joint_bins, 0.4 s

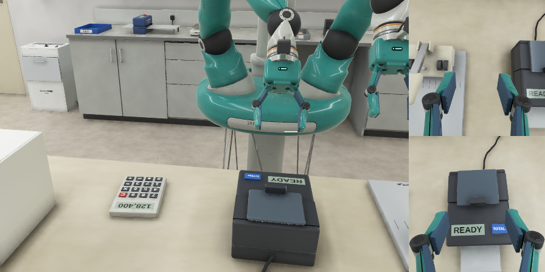R joints -30 40 101 -86 34 95, 611 1 210, 69 0 -72, 0 -100 0, 71. L joints -7 23 104 -56 24 47, 617 200 254, 63 0 -78, 0 -100 0, 54. Torso joints 515. Camera 1295 -41 491, -90 -14 -41, -15 99 0

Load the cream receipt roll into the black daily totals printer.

done
